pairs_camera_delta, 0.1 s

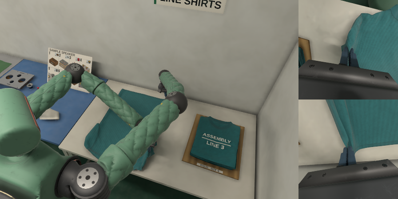R 140 -17 1708, 14 73 67, -93 -13 34, 3. L -5 308 1354, 14 72 68, -93 -14 34, 5. Base. Camera 2059, 0 -70 -72

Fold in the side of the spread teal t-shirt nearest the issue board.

R: position x=-21 y=-12 z=+0 rotation rx=-1.3 ry=+3.1 rz=-3.0 grip=-1 | L: position x=-28 y=-15 z=-1 rotation rx=-1.8 ry=+3.3 rz=-3.2 grip=-1 | base forward=+0 left=+0 turn_left=+0.0
